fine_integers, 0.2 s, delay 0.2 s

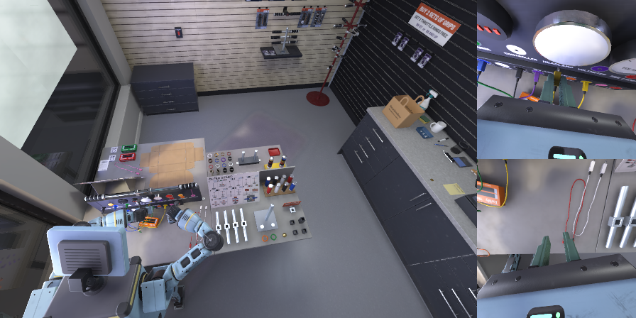R 411 -314 247, 7 2 -100, 20 -98 -1, 26. L 597 -51 134, 61 2 -79, 0 -100 -2, 12. Base. Camera -70 -601 1642, 56 -11 -82, -15 -99 3
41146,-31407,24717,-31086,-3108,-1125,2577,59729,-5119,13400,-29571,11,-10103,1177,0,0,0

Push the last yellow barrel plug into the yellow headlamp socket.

41145,-31407,24713,-31082,-3107,-1122,2577,61489,-5283,13378,-29549,-5,-10235,0,19,-3,-2
